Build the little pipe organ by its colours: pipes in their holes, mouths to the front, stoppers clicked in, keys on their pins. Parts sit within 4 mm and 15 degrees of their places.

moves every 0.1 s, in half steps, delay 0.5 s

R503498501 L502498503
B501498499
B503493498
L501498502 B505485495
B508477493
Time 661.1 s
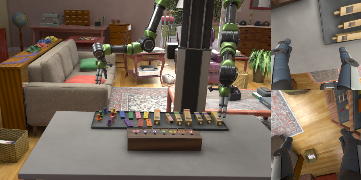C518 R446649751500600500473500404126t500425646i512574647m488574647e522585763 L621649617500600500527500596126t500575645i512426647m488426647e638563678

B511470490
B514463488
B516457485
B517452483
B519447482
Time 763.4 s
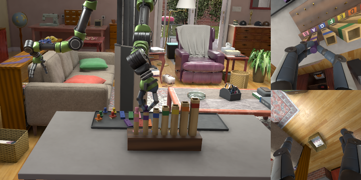C518 R318657805500600500447500415126t500425646i512574647m488574647e394593795 L517632575498600502588503453005t500509644i512488646m488488646e511567668

L502502504t500502500i500498500m500498500
L500494503502500501500t500503500i500497500m500497500
L501482506t500504500i500496500m500496500
L496458517t500509501i500493500m500493500
L490438536t500509501i500494500m500493500
L475440573500502500500t500506501i500497500m500497500
L457452607500504500500
L440480635500506500500
L429502647501506498500
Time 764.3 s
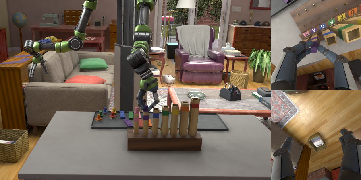C518 R318657805500600500447500415126t500425646i512574647m488574647e395593795 L517631576497600503588504453014t500514644i512483646m488483646e511567668

L423522652501506498500
L421536650501506498500
L418546648500506500500
L419552646
L419556644500506500500
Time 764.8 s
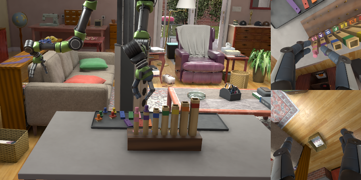C518 R318657805500600500447500415126t500425646i512574647m488574647e395593795 L512623589497600502587504452026t500522645i512479646m488479646e510578681

L418560642
L417564639500506500500
L419566638500506500500
L418570635500506500500
L420572634500506500500
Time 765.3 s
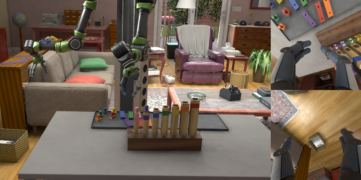C518 R318657805500600500447500415126t500425646i512574647m488574647e395593795 L495630620498600502585502448026t500522645i512479646m488479646e508591705

L421576632
L422578630500506500500
L423584626
L427586619500506500500
L441578599
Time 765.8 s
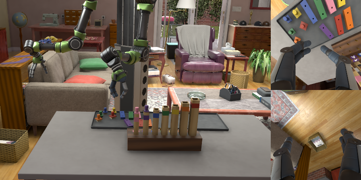C518 R318657805500600500447500415126t500425646i512574647m488574647e395593795 L478643646499600501583501445026t500522645i512479646m488479646e510596725

L457564573502504501500
L476540545
L489522522
hold
hold
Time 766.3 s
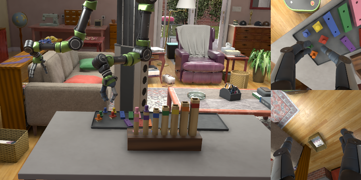C518 R318657805500600500447500415126t500425646i512574647m488574647e394593795 L463658670500600500582500442026t500522645i512479646m488479646e515597735

hold
hold
L502498501
L502502501
L503514497498500499500
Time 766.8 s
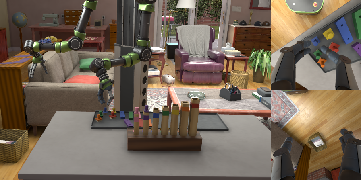C518 R318657805500600500447500415126t500425646i512574647m488574647e394593795 L459665677500600501581501441026t500522645i512479646m488479646e515597736

L502530494497500500500
L502542494
L504546495497500500500
L503540497
L503532500
hold
L502510501
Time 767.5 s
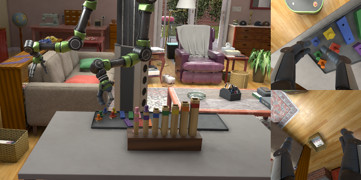C518 R318657805500600500447500415126t500425646i512574647m488574647e394593795 L458666677500600501581500441026t500522645i512479646m488479646e514597735

hold
hold
L503500500
hold
hold
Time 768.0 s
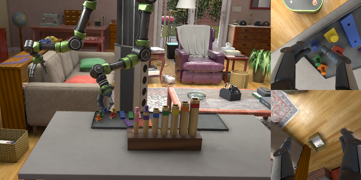C518 R318657805500600500447500415126t500425646i512574647m488574647e394593795 L459674676500600500581500441026t500522645i512479646m488479646e513597735

hold
L503500500
hold
L504500498
hold
L503500500
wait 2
L503500503t500496500i500504500m500504500
hold
L503502503i500504500m500504500
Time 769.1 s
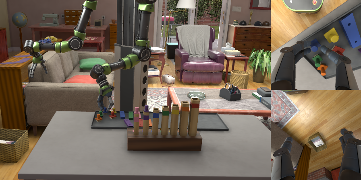C518 R318657805500600500447500415126t500425646i512574647m488574647e394593795 L459674676500600499581500441026t500522645i512479646m488479646e513597734

Lt500496500i500504500m500504500
L502500501i500504500m500504500
Lt500496500i500504500m500504500
Lt500496500i500505500m500504500
Lt500499500i500505500m500504500
L503486500i500501500m500501500
L504472498t500494498i500504498m500503499
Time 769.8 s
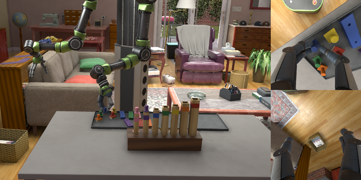C518 R318657805500600500447500415126t500425646i512574647m488574647e394593795 L459675676500600499581500441017t500517645i512484646m488483646e513597735

L513442487t500488495i500508496m500507497
L524418471t500485493i500511495m500510495
L545402443502502501500t500487494
L565398416i500511496m500511496
L580404395502502501500
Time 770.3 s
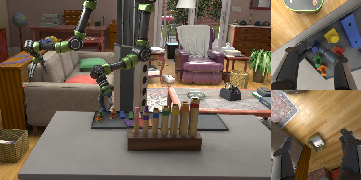C518 R318657805500600500447500415126t500425646i512574647m488574647e394593795 L459674676500600499581500441011t500515646i512488647m488487647e513597735

L589410381
L595418374500504500500i500511495
L598424371500504500500
L599430369500504500500
L600432368500504500500
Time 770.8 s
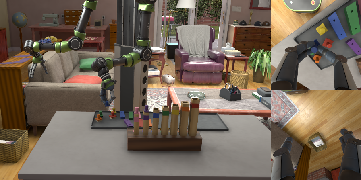C518 R318657805500600500447500415126t500425646i512574647m488574647e394593795 L464660669499600500580501440007t500512644i512488646m488488646e515597736

L602434366
L602436366500504500500
L601438363
L603442364500504500500
L601444363
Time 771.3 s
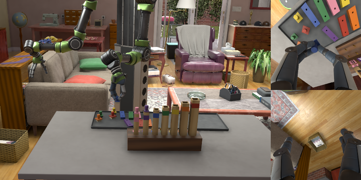C518 R318657805500600500447500415126t500425646i512574647m488574647e394593795 L480645646498600501579502439007t500512644i512488646m488488646e512597729

L603444364499502502500
L601446363499502502500
L603448362499504502500
L600456362
L596464364500504500500
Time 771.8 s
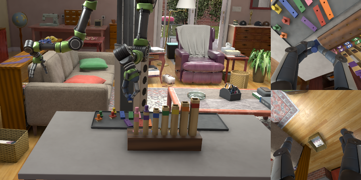C518 R318657805500600500447500415126t500425646i512574647m488574647e394593795 L499633620498600502578503437007t500512644i512488646m488488646e510593711

L581476385
L560484412499502502500
L536492447
hold
hold
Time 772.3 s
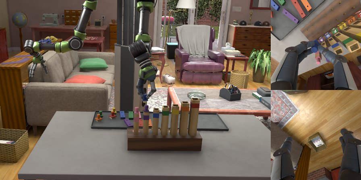C518 R318657805500600500447500415126t500425646i512574647m488574647e395593795 L518623593497600503576504435007t500512644i512488646m488488646e513583688

L503498500
hold
hold
hold
hold
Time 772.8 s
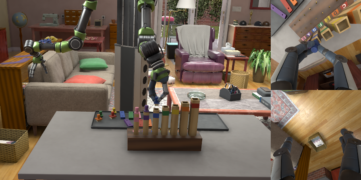C518 R318657805500600500447500415126t500425646i512574647m488574647e395593795 L529621576496600503575505434007t500512644i512488646m488488646e518571673

L500498503
L499498504
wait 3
L500514503500502503500t500489496m500512495
L500526500501502506500
L502530501
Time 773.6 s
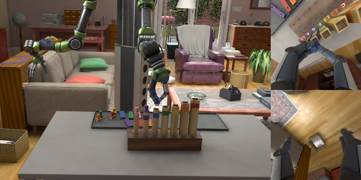C518 R318657805500600500447500415126t500425646i512574647m488574647e395593795 L529620576496600503575505434007t500512644i512488646m488488646e518571672

L500524500
L500520503
L500518503
L500514503
hold
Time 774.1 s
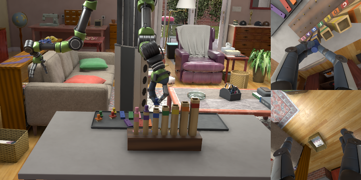C518 R318657805500600500447500415126t500425646i512574647m488574647e395593795 L529623576495600503575506434007t500512644i512489646m488488646e518572673

hold
hold
hold
L502512501499494502500t500482492i500515494m500516493
L502526504500488500500t500480491i500516493m500517492
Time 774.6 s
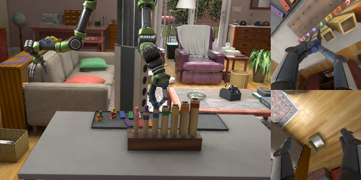C518 R318657805500600500447500415126t500425646i512574647m488574647e395593795 L529627576494600503575507434007t500512644i512489646m488488646e518572673

L502536504500488500500i500517493
L500538503
L501540506
L500538503502498501500t500481490m500516493
L500526503
L502512504
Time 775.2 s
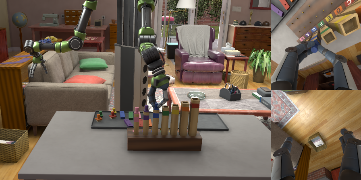C518 R318657805500600500447500415126t500425646i512574647m488574647e395593795 L529628576493600503576507435006t500512644i512489646m488488646e518571673

L501508506
hold
hold
hold
hold
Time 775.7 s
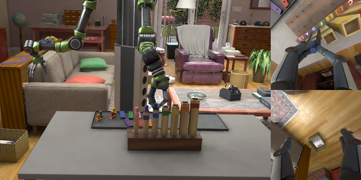C518 R318657806500600500447500415126t500425646i512574647m488574647e394592795 L529629576493600501578506438005t500510643i512488646m488487646e518570671

L502510504
Lt500487494i500513494m500513495
L502508504t500495498i500505498m500505498
Lt500501500i500499500m500499500
Lt500502500i500498500m500498500
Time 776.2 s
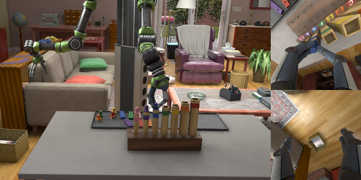C518 R318657805500600500447500415126t500425646i512574647m488574647e394593795 L529629576493600502578507438005t500510643i512488646m488487646e518571672

L502506504t500503500i500497500m500497500
L502494504t500503500i500495500m500496500
L501480506t500508502i500491501m500494501
L500452516t500511503i500490501m500494501
L496422530500498500500t500507502i500495500m500497500
L488402561500496497500t500503501i500499500
L475394589500494497500i500501500
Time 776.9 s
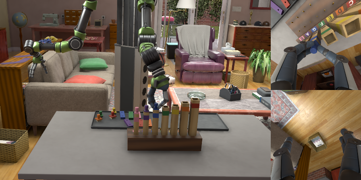C518 R318657805500600500447500415126t500425646i512574647m488574647e395593795 L529629576493600502578507438010t500513643i512486646m488484646e518571672

L458406619500494497500
L441424636501494498500i500501500
L423454645501492498500
L412482646501492498500
L400512641503492497500
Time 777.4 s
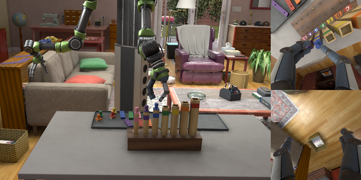C518 R318657805500600500447500415126t500425646i512574647m488574647e395593795 L528618581494600502579506439027t500522645i512478647m488479646e518574675

L394536636503492497500
L392556629
L390570622501492498500
L391580615501492498500
L393588609501492498500
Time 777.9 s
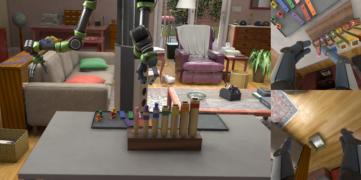C518 R318657805500600500447500415126t500425646i512574647m488574647e395593795 L515607606495600501582504443026t500522645i512479647m488479646e513585692

L394596602501494498500
L395602597501494498500
L396608593501494498500
L397610589500492500500
L400616586500492500500
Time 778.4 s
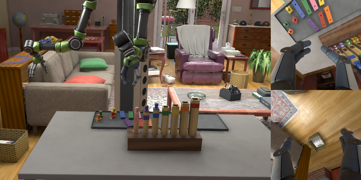C518 R318657805500600500447500415126t500425646i512574647m488574647e395593795 L496617627497600501585503447026t500522645i512479647m488479646e509593712

L401618581498492499500
L405624577500492497500
L411624572
L428608557500494500500
L448584543
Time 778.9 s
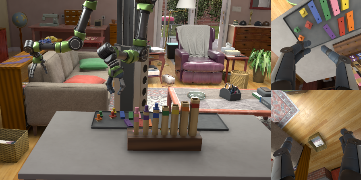C518 R318657805500600500447500415126t500425646i512574647m488574647e395593795 L473638647499600501587501451026t500522645i512479647m488479646e508596724

L471552525
hold
hold
hold
hold
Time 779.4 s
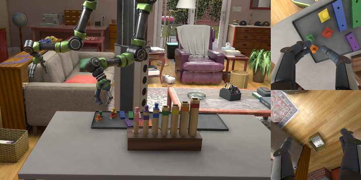C518 R318657805500600500447500415126t500425646i512574647m488574647e394593795 L456661661501600501589499455026t500522645i512479647m488479646e505596726

hold
hold
hold
L504498498
hold
hold
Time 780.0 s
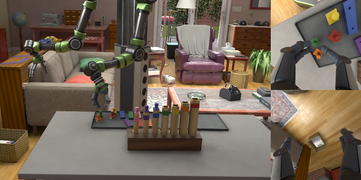C518 R318657805500600500447500415126t500425646i512574647m488574647e395593795 L453666663500600501590500456026t500522645i512479647m488479646e503595725

hold
L501512496
L499526494498500499500
L499538494
L500538497
L501534498
L503528500
L503520500
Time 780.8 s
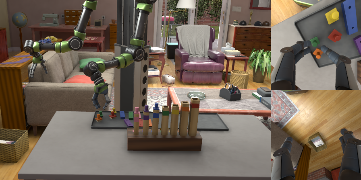C518 R318657805500600500447500415126t500425646i512574647m488574647e395593795 L453666662500600501590500456026t500522645i512479647m488479646e503595725

hold
hold
hold
hold
L502500501t500496500i500504500m500503500
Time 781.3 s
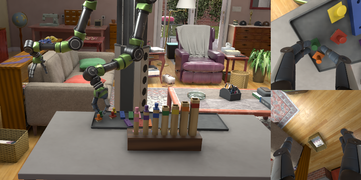C518 R318657805500600500447500415126t500425646i512574647m488574647e395593795 L453674662501600500590499456026t500522645i512479647m488479646e501595723

Lt500495500i500505500m500504500
Lt500495500i500505500
L503500503t500495500i500505500m500504500
Lt500495500i500505500m500504500
Lt500495500i500505500m500504500
Lt500498500i500505500m500504500
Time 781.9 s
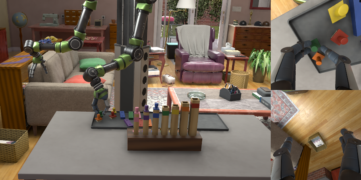C518 R318657805500600500447500415126t500425646i512574647m488574647e395593795 L453675662501600500590499456025t500521645i512480647m488479646e500595723

L502498501t500501500i500500499m500504501
L503486500m500504500
L504470498t500495498i500504498m500501499
L515440489t500488496i500509498m500504498
L531414476t500487495i500510497m500505497
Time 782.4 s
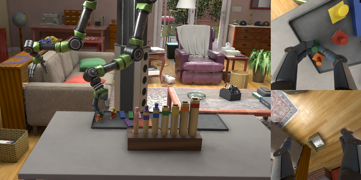C518 R318657805500600500447500415126t500425646i512574647m488574647e395593795 L453675662501600500590499456011t500514646i512486647m488486646e500595723

L555396452502500501500m500507497
L579388433i500511496m500508497
L600392414500502503500t500489495i500512495m500509496
L612398403t500487495i500513495m500510496
L619406399500502503500t500487494
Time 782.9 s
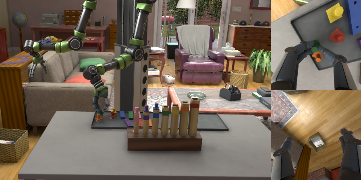C518 R318657805500600500447500415126t500425646i512574647m488574647e395593795 L454670661501600500590499456008t500512645i512487647m488487646e501595724

L620410394i500513495
L621416393500502500500
L624420390500502500500
L625422388500502500500
L626426389500502500500
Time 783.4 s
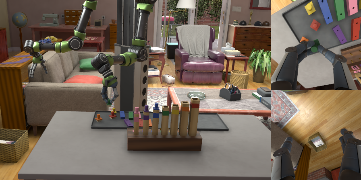C518 R318657805500600500447500415126t500425646i512574647m488574647e395593795 L467651649499600501589501455007t500512645i512488647m488488646e506596724

L628428388500502500500
L626430387499502502500
L627434385499502502500
L627438382499502502500
L627444382500502500500
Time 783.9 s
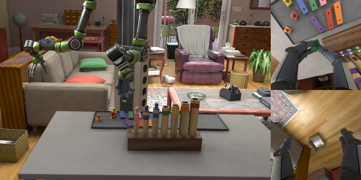C518 R318657805500600500447500415126t500425646i512574647m488574647e394593795 L492634626498600502589503454007t500511645i512488647m488488646e508594714

L627450379500502500500
L624462377500502500500t500488495i500514494m500510496
L617476379499502502500
L596492395499502502500
L570506420499502502500
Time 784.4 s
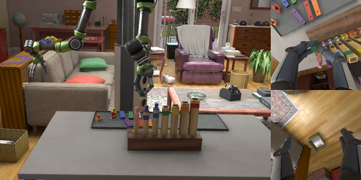C518 R318657805500600500447500415126t500425646i512574647m488574647e395593795 L515622604496600502588504453007t500511645i512488647m488488646e512588696

L541508451
hold
hold
hold
hold
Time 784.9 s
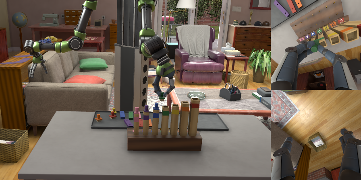C518 R318657805500600500447500415126t500425646i512574647m488574647e395593795 L537616581496600503587505452007t500512645i512488646m488488646e520574675

hold
hold
hold
hold
L497498503
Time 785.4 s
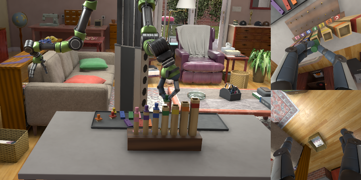C518 R318657805500600500447500415126t500425646i512574647m488574647e395593795 L541617576495600503587505451007t500512645i512488646m488488646e522568670

hold
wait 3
L503512503503492500500
L503526503506484499500
L502528501507484501500
L502524501506488499500t500489495i500515493
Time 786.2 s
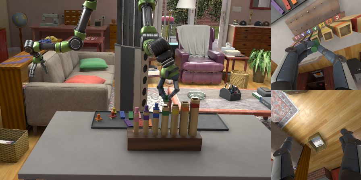C518 R318657805500600500447500415126t500425646i512574647m488574647e395593795 L540617576495600502587505451007t500512645i512488646m488488646e522569670

L500520503
L500518503
L500512503
hold
hold
hold
